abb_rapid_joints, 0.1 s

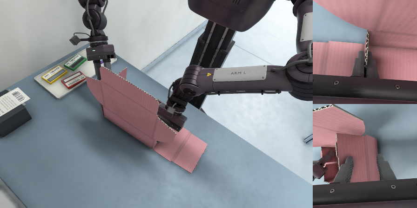R joints 67 84 -101 117 -21 1 -58, 447 -244 134, 43 51 -74, -2 -82 -57, 44. L joints 76 17 -120 95 -44 -49 -21, 485 31 36, 57 -2 -82, -3 -100 0, 2. Torso joints 812. Base. Camera 852 140 732, -57 -23 -79, -52 84 13
T_ROB_R: MoveAbsJ [67.1,84.3,-101.2,116.8,-21.2,1.2,-57.9], vmax, fine, tool0;
T_ROB_R: g_MoveTo 44.5;
T_ROB_L: MoveAbsJ [76.4,16.7,-120.3,95.4,-44.4,-49.3,-20.9], vmax, fine, tool0;
T_ROB_L: g_MoveTo 2.4;
Set_torso [812.1];
Set_base [0.0,0.0,0.0];

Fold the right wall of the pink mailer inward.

T_ROB_R: MoveAbsJ [64.7,81.9,-102.4,115.1,-15.9,3.2,-57.1], vmax, fine, tool0;
T_ROB_R: g_MoveTo 44.6;
T_ROB_L: MoveAbsJ [76.2,16.4,-121.3,95.3,-43.0,-50.6,-21.3], vmax, fine, tool0;
T_ROB_L: g_MoveTo 0.5;
